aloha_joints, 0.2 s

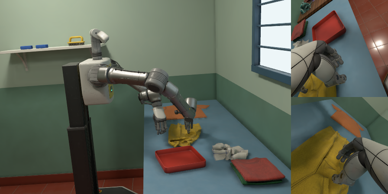R joints 79 51 -116 85 -13 25 81, 614 -127 847, 1 8 -100, 11 99 8, 46, tips 13 20 134, 25 82 135, 6 82 135, -11 82 131. L joints 55 6 -72 108 43 -84 30, 417 -203 882, -6 20 -98, -30 93 21, 31, tips 15 -27 134, 25 -73 135, 6 -74 136, -12 -74 131. Torso joints 753. Base. Camera 362 -1894 1482, 0 98 -22, 100 -1 -7
[0.962, 0.096, -1.250, 1.884, 0.749, -1.458, 0.527, 0.29, 0.015, -0.027, 0.134, 0.025, -0.073, 0.135, 0.006, -0.074, 0.136, -0.012, -0.074, 0.131, 1.372, 0.899, -2.025, 1.483, -0.232, 0.440, 1.414, 0.44, 0.013, 0.020, 0.134, 0.025, 0.082, 0.135, 0.006, 0.082, 0.135, -0.011, 0.082, 0.131, 0.753, 0.000, 0.000, 0.000]

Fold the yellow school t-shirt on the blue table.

[0.962, 0.096, -1.250, 1.884, 0.749, -1.458, 0.527, 0.30, 0.015, -0.028, 0.134, 0.025, -0.074, 0.135, 0.006, -0.075, 0.136, -0.012, -0.074, 0.131, 1.370, 0.897, -2.024, 1.480, -0.232, 0.440, 1.413, 0.43, 0.013, 0.020, 0.134, 0.025, 0.081, 0.135, 0.006, 0.081, 0.135, -0.011, 0.081, 0.131, 0.753, 0.000, 0.000, 0.000]
